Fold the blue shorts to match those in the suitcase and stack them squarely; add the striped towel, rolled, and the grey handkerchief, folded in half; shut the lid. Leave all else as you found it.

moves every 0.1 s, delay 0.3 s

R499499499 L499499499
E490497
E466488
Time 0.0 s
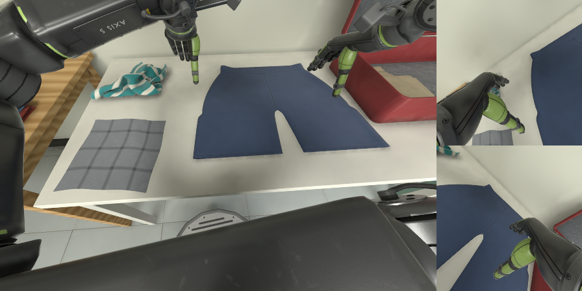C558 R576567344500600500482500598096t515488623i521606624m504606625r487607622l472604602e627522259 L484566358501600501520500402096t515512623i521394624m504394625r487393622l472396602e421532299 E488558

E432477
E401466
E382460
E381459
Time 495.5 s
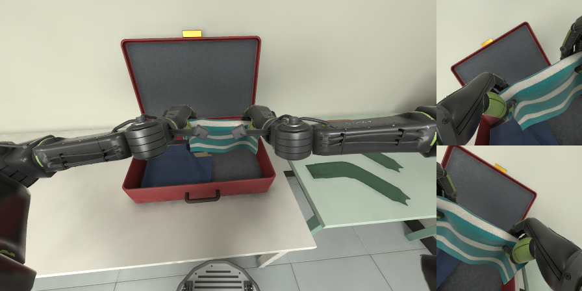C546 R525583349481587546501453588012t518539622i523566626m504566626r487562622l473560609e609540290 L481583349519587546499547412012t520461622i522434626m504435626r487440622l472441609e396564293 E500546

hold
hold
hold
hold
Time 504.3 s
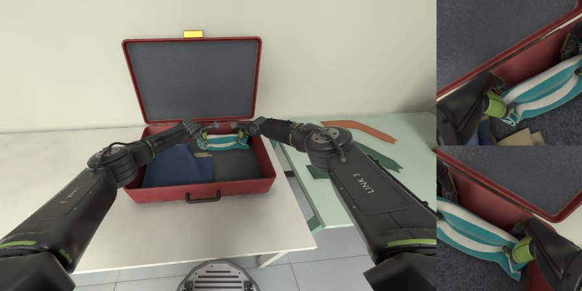C546 R530645402481598507492492599012t518538623i520565626m504565625r488560622l472559609e568569310 L485645399519598509507508401015t518467625i521437627m504438626r487444622l473444609e436581307 E500546

R500499498503501501500t501523490i500482494m500491497 L499499499503500500500t498488496r500502499l500499500
R500498498506501501500t500519492i500484495m500493497r500497499e506499500 L499499498506500501500t497495498i500505498m500502499r500497499l499494500
R500497498507500501500t499513495i500487496m500494498r500499499l500502500 L500498497507500501500t497501499i499501499m500499499r500493499l499491500
R500498497506500501500t498500500i500495499m500498499r500503499l500506500 L500498497507500500500t497504500i499498499m500497499r501492499l500492500
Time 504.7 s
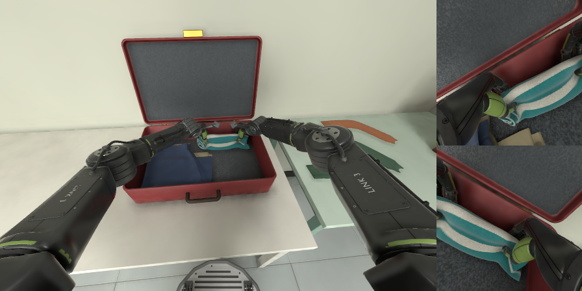C546 R530645402481598507492492599012t518538623i520565626m504565625r488560622l472559609e568568310 L485644399519598510507509401015t518467625i521437627m504438626r487444622l473444609e436581307 E500546

R500497497506500501500t497492501i501500499m500501499r500506499l500508500 L500498498506500500500t496505500i500498499m500496499r501492500l501492500
R500497497506500501500t497489501i501502499m500503499r500508499l500509500 L500498498506500500500t496505499i500497498m501496499r500493500l500493500
R500498496506500501500t497489501i500503499m501504500r500507500l500507500 L500497498506500501500t496505499i500497499m501495499r500496500
R499497497507500501500t497491500i500503499m501504500 L500497498506500501500t497504499i500496499m500496499r500498500l500496500
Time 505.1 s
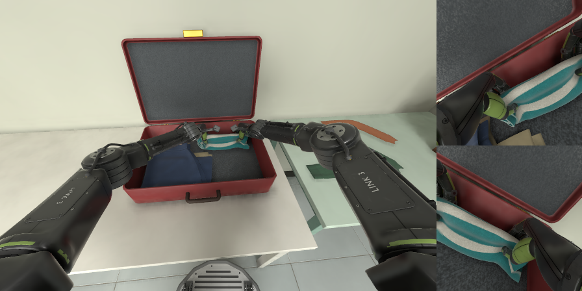C546 R530644402480597516493482598017t518534624i520566626m504566626r487563622l472564609e572566310 L485644399518596520507519402023t517472625i521434626m504435626r488435621l472435609e432583306 E500546

R500495498509500501500l500502500 L500495498509500501500i500497500m500499500
R500493498511500500500t498496500i500502500r500501500l500502500 L500495497511500500500t499502500m500500501r500499500l500498500
R500492499513500500500t499498500i500501501 L500493497512500500500t500499500i500498501m500499501r500502500l500502500e495509495
R500491500514500501500m500501500r500502500l500502500 L500492499513500501500t502491499i500502500m500501500e497509495
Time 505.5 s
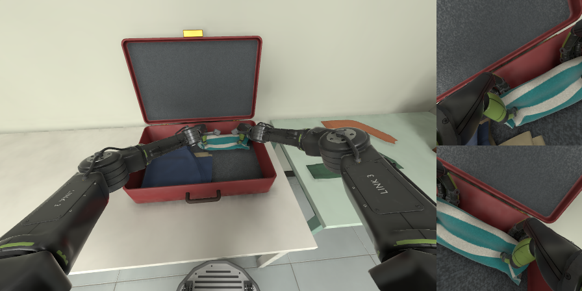C546 R529643402478594525493473596034t515521624i521570625m504570625r487570622l472572609e579572307 L485643399517594529507528404034t514478624i521429625m504429624r488430622l472428609e430585304 E500546

R501491500514500501500t501502500r500501500 L500491500514500501500t502484497i500506499m500502499e498511494
R501490499514500501500i500501500r500501500e506525488 L500491499513500501500l500501500
R500488500513500501500t501503500 L500488500513500501500t501495499i500503500r500499500l500499500
R499487500513500501500t501501500m500501500r500501500l500501500 L500487500512500500500t500505501i500498500m500498500r500497500l500497500
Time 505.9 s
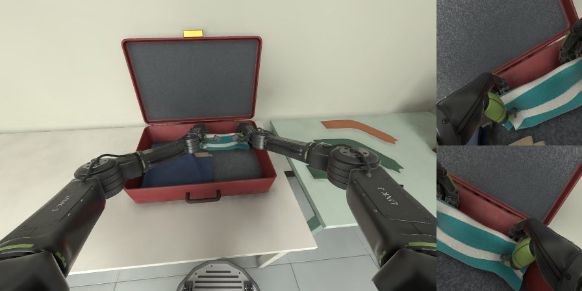C546 R529641402478589540494458590038t514518624i521572626m504571625r487571622l472574609e584580302 L485640399516589544507543410033t514477624i521428625m504429625r488431622l472429609e427588302 E500546

R499486501513500501500 L499486500512500500500t500509502i500497501m500497501r500496500l500495500
R500484501512500501500 L499485500512500501500t500509502i500496501m500497501r500496500
R499483500508500501500 L500483501508500501500t500507501r500498500
R500483500504500500500 L500483501t500504500i500499500
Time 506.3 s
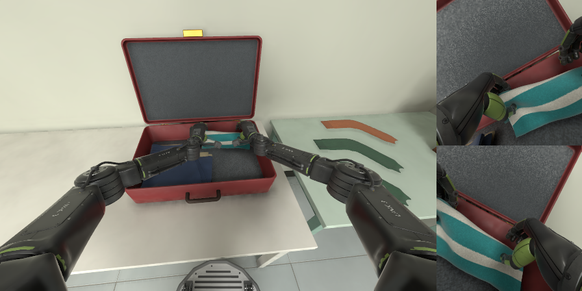C546 R529636403477579557495441580036t515521624i521573626m504572625r487573622l472574609e586590297 L485635400515579560506560420026t515471623i521430625m504430625r488430622l472428609e426593300 E500546

R500482501499500500500 L500482501499500500500t500501500
R499481501495500500500 L500482500495500499500t500499500
R499481500493500499500 L499481500493500499500e495481508
R499482499493499499500t500499500i500501500m500501500r500501500l500501500 L499482500493500500500l500499500
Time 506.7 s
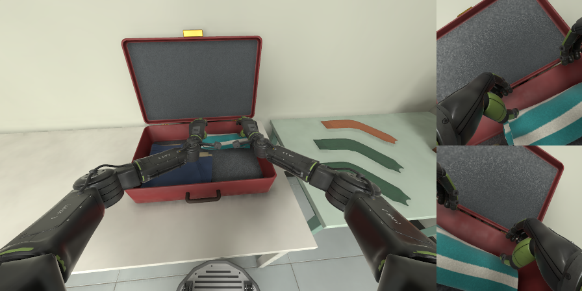C546 R530629404476572566495432573037t515521624i521573626m504573625r487573622l472575609e587593295 L485629401514572568505568427039t515481625i521427626m504427626r488427622l472425609e425594299 E500546

R500482498494499499500 L499482498495500500500
R500483496495500499500 L500483495496500500500
R500483493496500500500e506480504 L500482493496500500500
R500485490497500500500e507480503 L500484491496500500500r500499500
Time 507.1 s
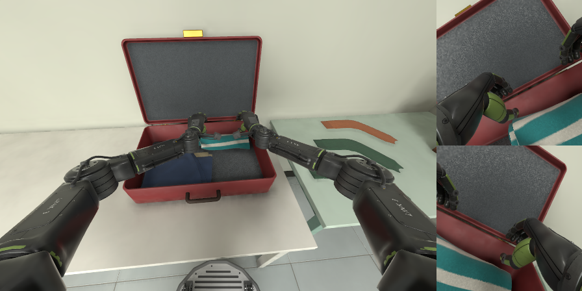C546 R530621404476578558494439579038t515520624i521573626m504573625r487574622l472575609e591581299 L485621401514578561506561421038t515480625i521427626m504427626r488427622l472424609e422586302 E500546

R501486488497500500500e508484501 L501486489497500500500
R500487487497500500500 L501488487497500499500
R501488487497500499500 L500489487
R500489486r500501500l500501500 L501490486498500500500t500501500i500499500m500499500
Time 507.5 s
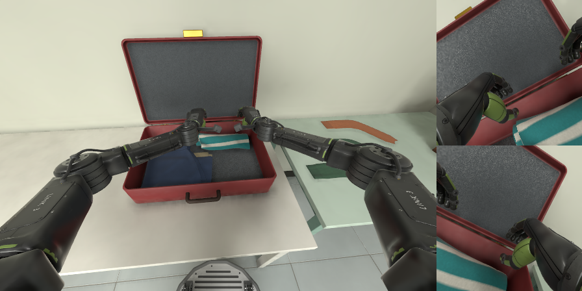C546 R530615401477581554494443582038t515520624i521574626m504574625r487574622l472576609e595572300 L485614398515581557506556418038t515480625i521427626m504427626r488426622l472424609e419581302 E500546

R501491485498500500500 L501491485497500500500e495492500
R501492484497500500500 L501491484497500500500
R501492484 L501492484498500500500
R501493484498499500500 L501494485498500500500
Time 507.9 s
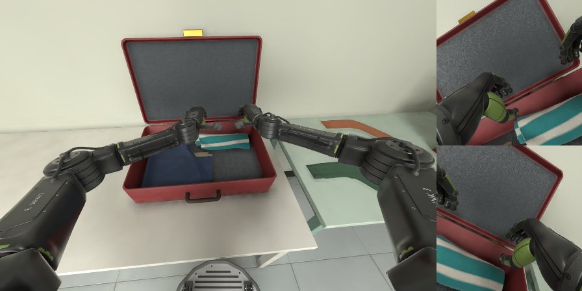C546 R530610396477583551494446584038t515520624i521574626m504574625r487575622l472576609e599568298 L486610392515583554507554416039t515480625i521426626m504426626r488426622l472424609e416579302 E500546

R501493484498500500500 L500494485498500500500
R500494485498500500500 L501494485498500500500
R500496491 L501496490
hold
